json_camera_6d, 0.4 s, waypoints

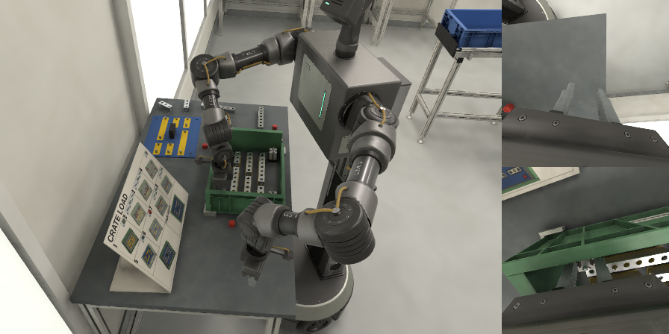R -114 91 1407, -5 72 69, 5 -69 73, 29. L 13 325 1095, -5 73 68, -36 62 -69, 40. Base. Camera 1096, 5 -73 -68
{"right": {"position": [-0.114, 0.091, 1.407], "rotation": [-0.997, -0.071, 0.002, 0.050, -0.686, 0.725], "gripper": 0.029}, "left": {"position": [0.013, 0.325, 1.095], "rotation": [0.930, 0.281, -0.238, -0.365, 0.622, -0.692], "gripper": 0.040}, "base": [0.000, 0.000, 0.000]}

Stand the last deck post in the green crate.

{"right": {"position": [-0.115, 0.095, 1.412], "rotation": [-0.997, -0.072, 0.002, 0.051, -0.685, 0.726], "gripper": 0.000}, "left": {"position": [0.013, 0.324, 1.095], "rotation": [0.935, 0.273, -0.227, -0.352, 0.632, -0.691], "gripper": 0.040}, "base": [0.000, 0.000, 0.000]}
